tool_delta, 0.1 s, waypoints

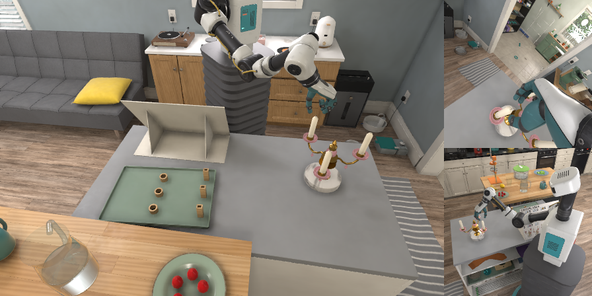R 329 524 764, 1 100 2, 100 -1 6, 34, tips 15 22 125, 24 71 125, 7 71 125, -10 40 66, -21 40 59. Base. Camera 798, -2 68 74, 100 3 0

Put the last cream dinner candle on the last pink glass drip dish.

R501500470501498500501t500500500i500500500m500500500r500501500l500500500 B500500500
